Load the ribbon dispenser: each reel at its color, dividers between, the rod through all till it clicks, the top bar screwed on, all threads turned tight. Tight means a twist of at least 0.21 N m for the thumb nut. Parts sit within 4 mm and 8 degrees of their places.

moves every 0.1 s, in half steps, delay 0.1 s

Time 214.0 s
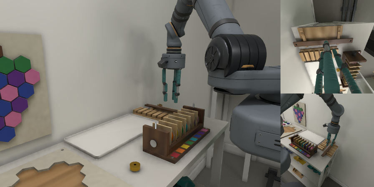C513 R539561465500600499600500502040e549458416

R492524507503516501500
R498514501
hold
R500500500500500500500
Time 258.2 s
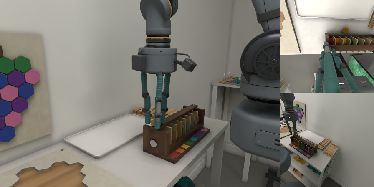C513 R515554380500600500489500599032e551441355

hold
R500500500501506502488
R500500500501524502500
R500500500500548500500
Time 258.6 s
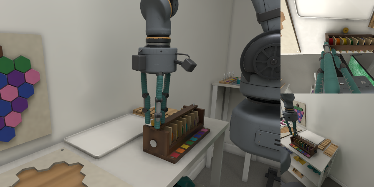C513 R515554380500600500493500600030e551441355

R500500500500576500500
R499500503500596500500
R499500503500604500500
R499498503500608500490
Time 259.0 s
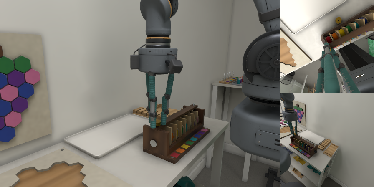C513 R515554379500600500551500586026e551441355

R499498503498608501500
R499498503499606503500
R501498502501606502500
R501498502500606500500
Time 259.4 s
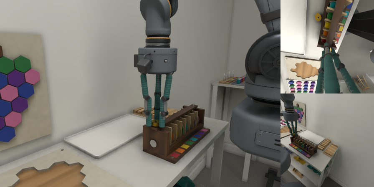C513 R515554379500600500595500531025e551441355

R501498502500606500500
R501498502500608500500
R501498502500608500500e503510495
R500500500500490500500e500500500
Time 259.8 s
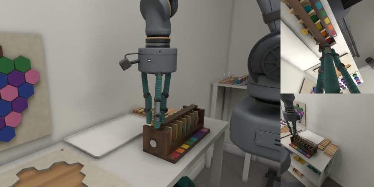C513 R515554379500600499583499445026e551441355

hold
hold
hold
hold
